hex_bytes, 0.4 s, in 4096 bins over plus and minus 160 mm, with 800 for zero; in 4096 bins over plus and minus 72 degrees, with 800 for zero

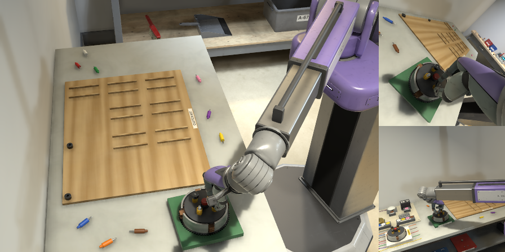R 64 896 720, 0 100 0, -47 0 88, 1, tips 16 32 123, 17 62 122, 7 33 70, -8 28 65, -17 31 57. Base. Camera 1847, 0 67 74, 100 0 0

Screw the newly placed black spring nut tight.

7F98017ED80280027EE068007997F67F585880F8007FF8677F380C8517ED7FF860800800800
